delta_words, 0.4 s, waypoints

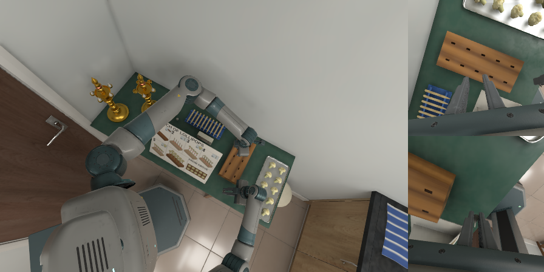R 232 1167 68, -44 89 8, -19 0 -98, 11. L 297 1050 292, 10 99 0, 0 0 -100, 32. Base. Camera 1227, 8 94 34, 100 -9 0

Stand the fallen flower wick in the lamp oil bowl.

R right 3 away 1 tipaway 5 cw 17 tipleft 12 close 11 L near 1 tipaway 0 B500500500
